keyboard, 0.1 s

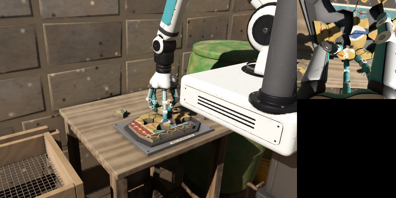R 60 423 967, 0 100 0, -97 0 26, 43, tips 0 -29 147, 102 -33 138, 18 24 147, -18 24 147, -102 -33 138. Base. Camera 488, 0 37 93, 100 -1 0

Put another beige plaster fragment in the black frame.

> d6 f1 s4 x15 little 2 0 1
